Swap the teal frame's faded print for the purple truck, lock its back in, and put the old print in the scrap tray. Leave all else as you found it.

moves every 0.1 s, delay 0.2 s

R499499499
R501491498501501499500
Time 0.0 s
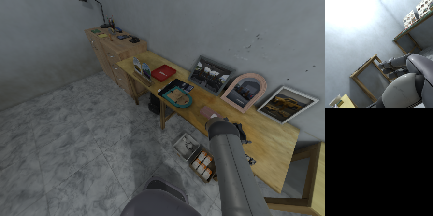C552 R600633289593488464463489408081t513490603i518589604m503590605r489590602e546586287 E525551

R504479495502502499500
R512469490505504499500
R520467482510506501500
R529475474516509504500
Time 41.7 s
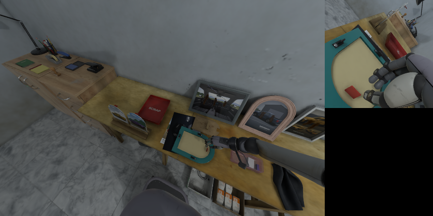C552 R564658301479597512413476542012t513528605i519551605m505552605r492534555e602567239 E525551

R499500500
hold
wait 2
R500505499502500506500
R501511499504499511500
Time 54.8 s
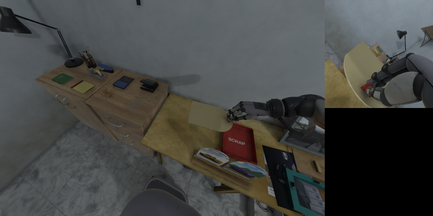C552 R568597310459591510413458527000t513535604i520545606m506545604r492536547e597547232 E525551

B500508500
hold
hold
E498500
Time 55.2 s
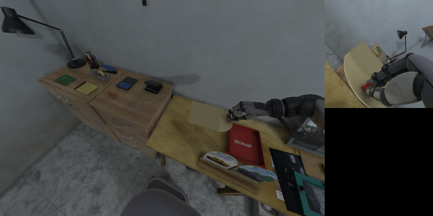C552 R568596310459591510413458527000t513535604i520545606m506545604r492536547e598547231 E525551

E482497
E454492
E419487
E389482
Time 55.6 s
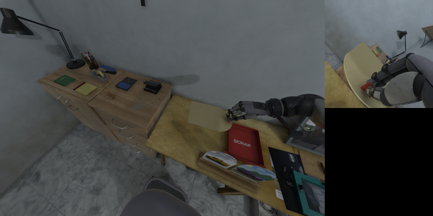C551 R565597312459591509412458524000t513535604i520545606m506545604r492536547e597548235 E523551

E373480
E373480
E391483
E422487
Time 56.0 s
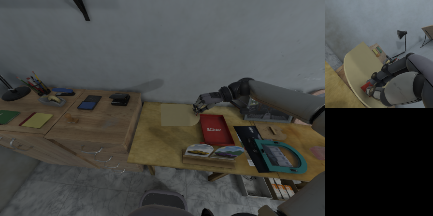C547 R523598332459591490411458483000t513535604i520545606m506545604r492536547e586549277 E498547

hold
hold
hold
hold
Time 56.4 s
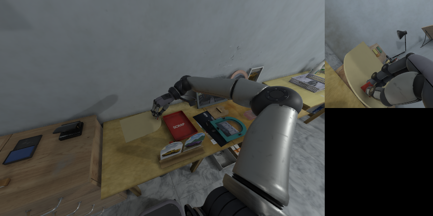C544 R489599335465591477421458455000t513535604i520545606m506545604r492536547e566550303 E479544

hold
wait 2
R498504503498506497500
R497510507497512494500
R497517512495519491500
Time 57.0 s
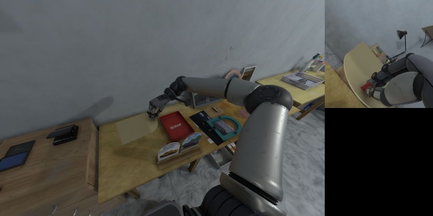C544 R487599335465591477421458456000t513535604i520545606m506545604r492536547e565550303 E478544

R498521515494523489500
R501524517494526488500
R504525518494527488500
R508525519494528488500
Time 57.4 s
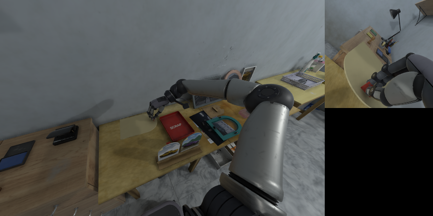C544 R487606340471593479408467480000t513535604i520545606m506545604r492536547e564549303 E478544

R512524519495528488500
R516523519496528488500
R520522519497528488500
R524522519497528489500i499492497m498493497
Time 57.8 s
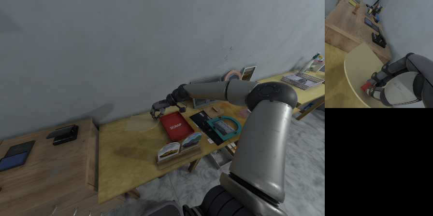C544 R491615347478596481403480514000t513535604i520545606m506545604r492536547e564546302 E478544

R527521520498528489500
R531519519499527489500
R534518519500527489500
R537516518501527489500i498493497m500494497
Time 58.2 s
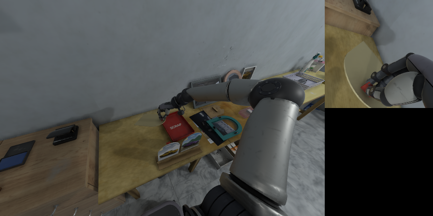C544 R500623354485598484412494546000t513535604i521545606m504545605r492536547e562542300 E478544

R539515517501527489500
R542514515502527489500
R543515513502526489500
R542517509501524490500
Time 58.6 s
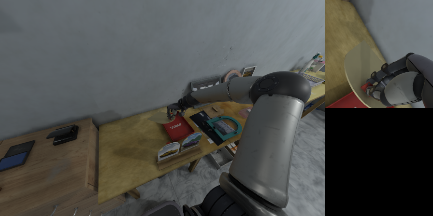C544 R514629361493599488431504572000t513535604i521545605m504545605r492536547e559538298 E478544

R538519506500521491500
R528520501499515493500
R519518498498509495500
R509512497499505497500
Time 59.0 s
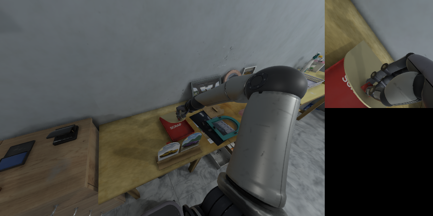C544 R528636363501599490453510587000t513535604i521545605m504545605r492536547e555536299 E478544

R504506498
hold
hold
hold
